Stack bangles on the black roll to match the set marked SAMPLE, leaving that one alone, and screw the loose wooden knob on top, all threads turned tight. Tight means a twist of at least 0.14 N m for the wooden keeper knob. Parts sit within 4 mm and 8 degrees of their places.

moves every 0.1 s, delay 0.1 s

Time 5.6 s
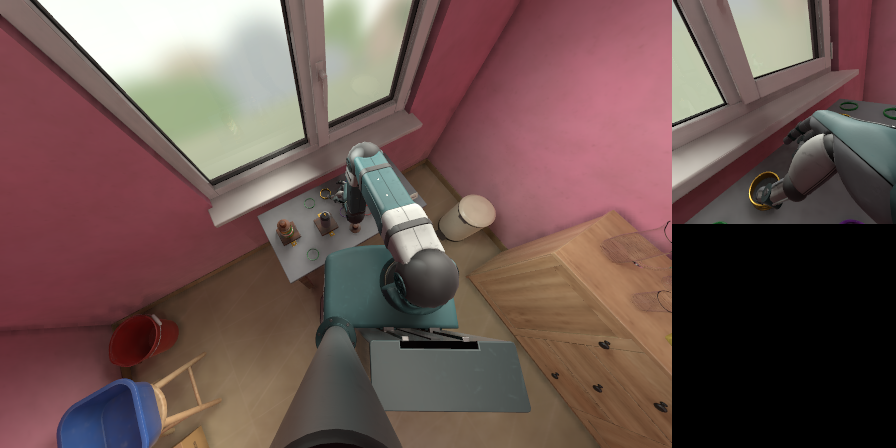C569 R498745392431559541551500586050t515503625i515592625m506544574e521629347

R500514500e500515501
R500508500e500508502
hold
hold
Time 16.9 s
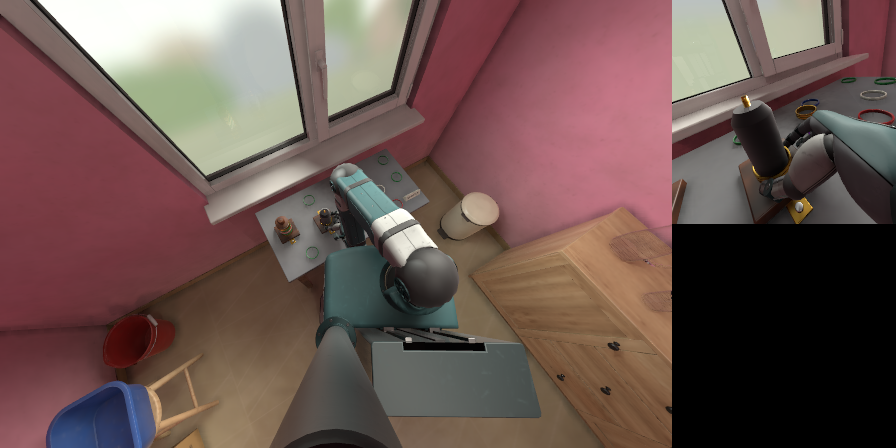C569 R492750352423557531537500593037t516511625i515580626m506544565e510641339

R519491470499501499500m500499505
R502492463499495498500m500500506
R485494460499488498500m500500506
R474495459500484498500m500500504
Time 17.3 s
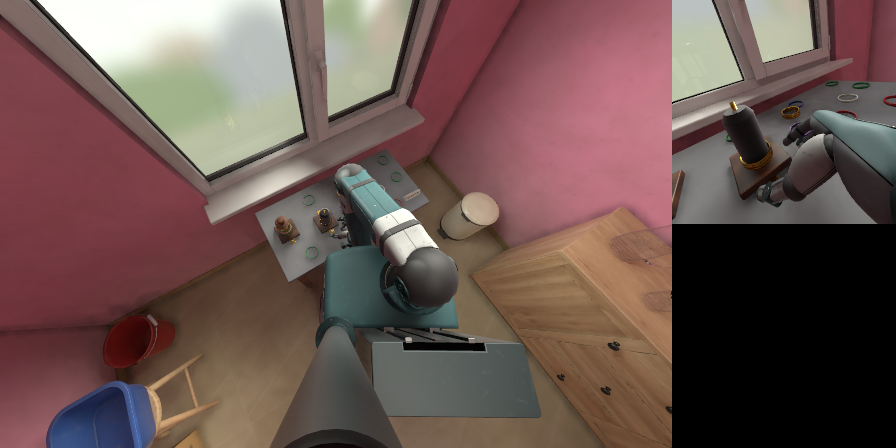C569 R500746340425559531539500592047t516504625i515589626m506543569e511642339

R472496461500483498500t499500500m500500503
R475497465499484498500
R478497469499486498500
R483498477500489499500
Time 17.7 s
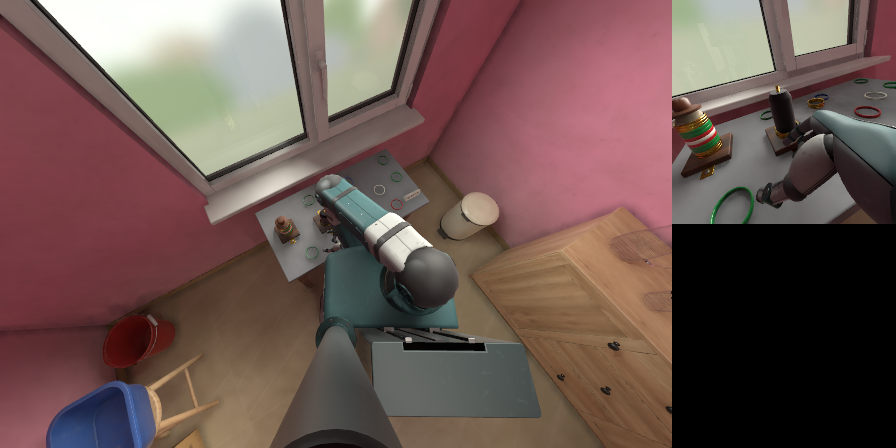C569 R490744323422562513517500599048t515504625i515589626m506544574e497643330

R489499484500492499500
R494499490
R496499494500497500500
hold
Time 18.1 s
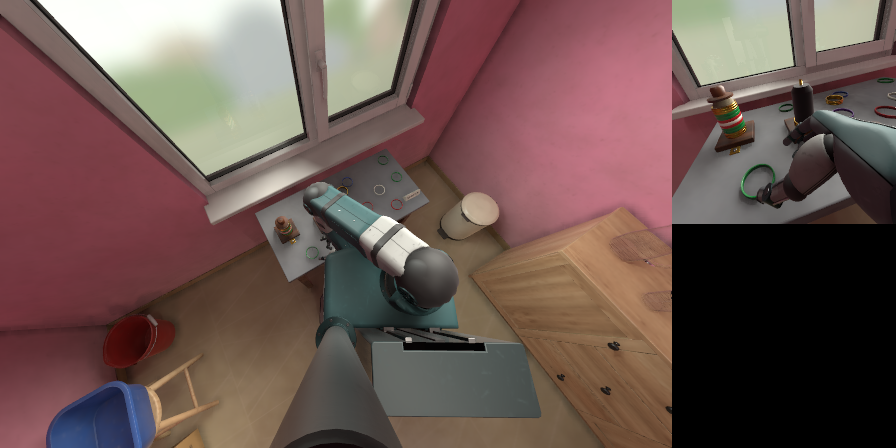C569 R485744316422563504505500600048t515504625i515589626m506544574e490643324

hold
hold
hold
hold
R492505500499498500500
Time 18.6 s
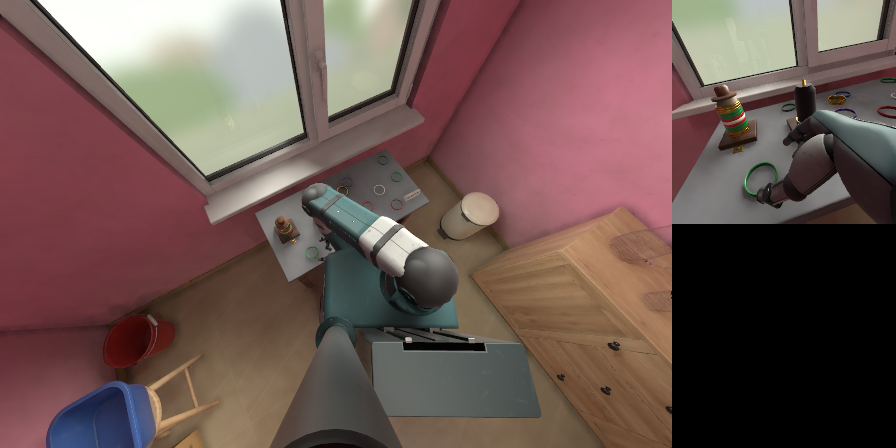C569 R485744315422563503504499600048t515504625i515589626m506544574e489643324

R484511500499496500500
R479516499500494500500
R480517499500495500500
R487512499500497500500
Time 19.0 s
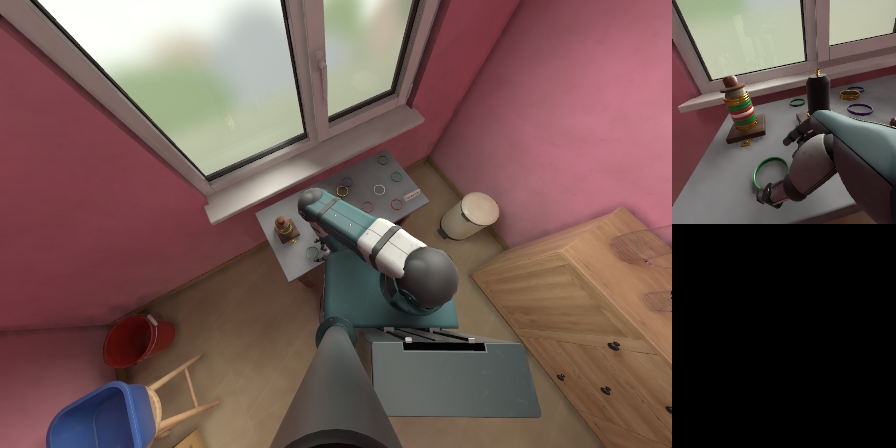C569 R478749315422563498497500600048t515504625i515589626m506544574e486644320

hold
hold
hold
R500500500
hold
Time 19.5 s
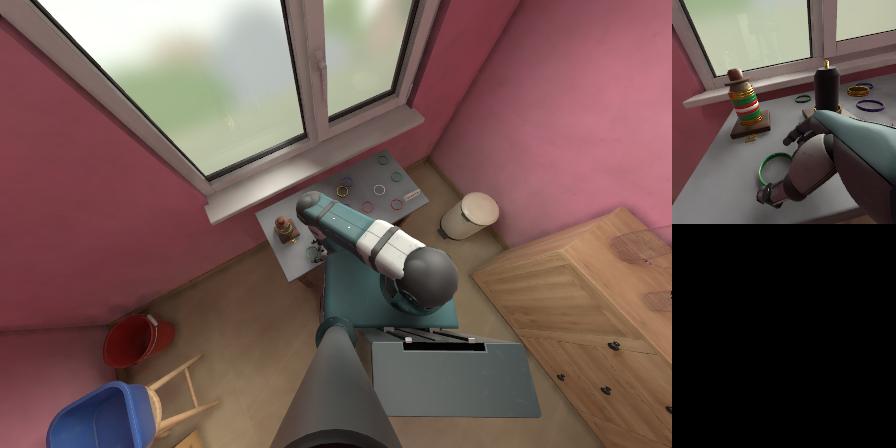C569 R476751314422563497496500600048t515504625i515589626m506544574e485645318

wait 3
R499503500500498496500
R498506500501496493500
R498507501501497494500
R499507501500498496500
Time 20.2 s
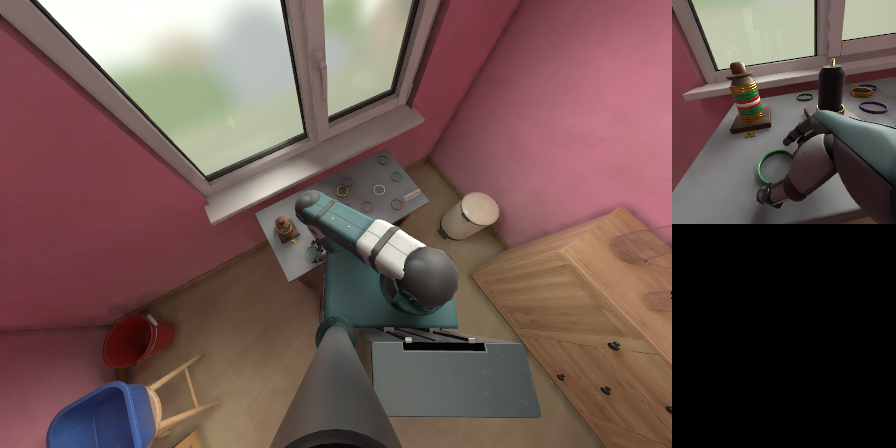C569 R475753314426567495492500600048t515504625i515589626m506544574e485644318

R500505500
Ri500501500
Rt499504500i500496500m500500499
Rt499508500i500492500m500500497
Rt499513500i500487500
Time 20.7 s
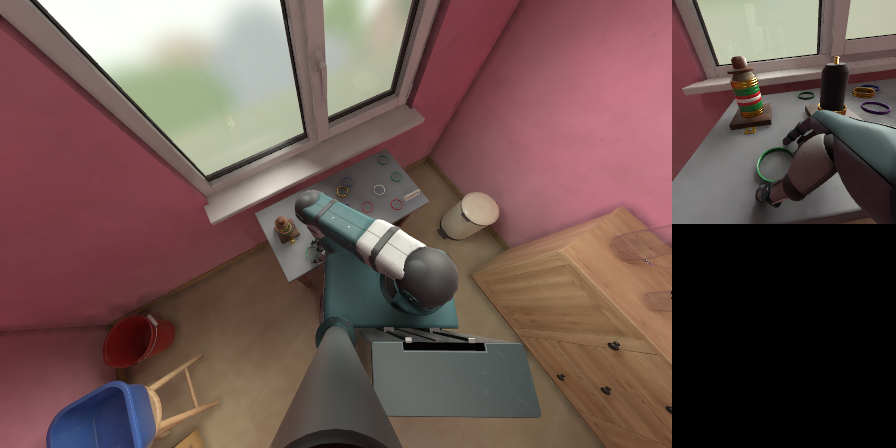C569 R475754315428569494491500600048t517504625i516590626m506544574e484643319

R500502500t499518499i500482499m500500497
Rt499518498i500482498m500500497
Rm500500497
Rt498505499i499493499m500500497
